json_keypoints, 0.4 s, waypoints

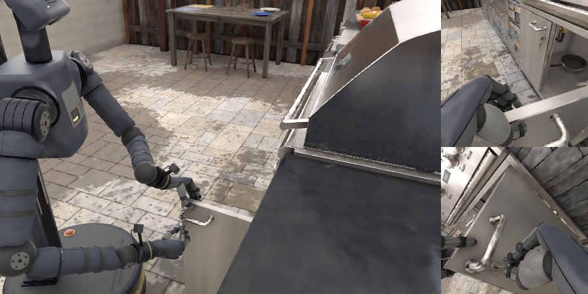R 449 -128 543, 40 90 -14, 90 -42 -13, 0, tips 15 33 124, 24 43 123, 7 47 124, -10 43 56, -22 42 51. L 491 -71 615, 47 -28 -84, -51 -86 0, 21, tips 15 -26 124, 21 -65 125, 4 -58 125, -12 -64 122, -28 -58 109. Camera 480 -1029 1375, 9 87 -49, 100 -9 2
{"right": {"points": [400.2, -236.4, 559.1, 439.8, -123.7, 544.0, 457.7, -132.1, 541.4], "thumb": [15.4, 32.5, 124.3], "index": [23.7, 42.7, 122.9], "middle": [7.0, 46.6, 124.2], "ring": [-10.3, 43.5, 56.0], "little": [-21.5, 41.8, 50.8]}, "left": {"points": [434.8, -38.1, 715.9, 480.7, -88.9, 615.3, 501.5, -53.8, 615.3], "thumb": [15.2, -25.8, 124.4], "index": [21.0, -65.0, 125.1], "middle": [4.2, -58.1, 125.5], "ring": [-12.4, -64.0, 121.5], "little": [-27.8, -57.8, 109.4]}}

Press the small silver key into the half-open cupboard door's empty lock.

{"right": {"thumb": [19.9, 53.5, 117.2], "index": [18.8, 34.9, 119.1], "middle": [5.4, 40.0, 120.5], "ring": [-10.5, 43.7, 55.6], "little": [-21.4, 41.4, 51.2]}, "left": {"points": [434.6, -37.9, 716.0, 485.9, -80.0, 615.5, 496.1, -62.8, 615.5], "thumb": [18.2, -60.7, 111.7], "index": [20.5, -46.2, 119.0], "middle": [4.9, -48.0, 120.2], "ring": [-12.4, -58.8, 119.9], "little": [-26.8, -55.5, 108.6]}}
